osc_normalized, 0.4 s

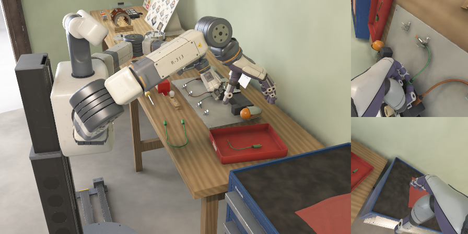R 505 -396 356, 0 0 -100, 100 0 0, 96, tips 15 -12 123, 21 106 124, 4 106 125, -13 107 122, -28 104 102. L 610 274 12, 43 28 -86, -16 96 24, 0, tips 17 -36 106, 19 -57 109, 7 -44 64, -10 -41 58, -21 -40 52. Base. Camera 167 -1274 839, 14 85 -50, 99 -17 -2

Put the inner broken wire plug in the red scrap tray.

[0.000, 0.000, 0.000, 0.000, 0.000, 0.000, -1.00, 0.000, 0.000, 0.000, 0.000, 0.000, 0.000, 0.000, 0.000, 0.000, 0.000, 0.000, 0.000, 0.000, 0.000, 0.000, -0.083, -0.019, 0.003, -0.006, 0.000, 0.003, 1.00, 0.000, 0.000, 0.000, 0.003, 0.003, -0.006, 0.000, -0.007, -0.009, -0.001, -0.007, -0.007, -0.003, -0.008, -0.003, 0.000, 0.000, 0.000]
